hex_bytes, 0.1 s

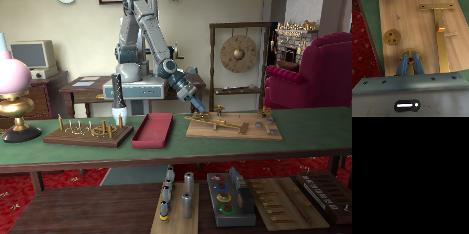R 102 346 1073, 64 74 -18, -28 1 -96, 12. Base. Camera 398, -1 33 94, 100 3 0

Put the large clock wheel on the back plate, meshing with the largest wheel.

80D7FF7F3800800800FF1800800800
